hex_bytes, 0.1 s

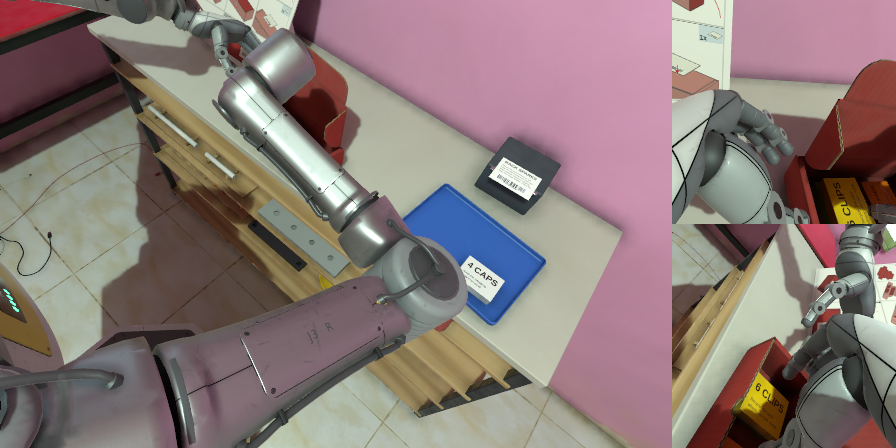R -77 516 567, 24 95 20, -62 0 78, 44, tips 12 9 134, 17 92 136, 7 47 80, -11 43 71. L -139 512 695, 47 64 -60, -71 -13 -69, 53, tips 13 -16 134, 25 -86 135, 7 -86 135, -12 -86 131. Base. Camera 1372, 7 84 53, 100 -9 0

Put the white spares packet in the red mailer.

8226697CE81580C83F92D8008008008008008008008008008008008008008008008008008007C1800800800800800800800800800800800800800800800
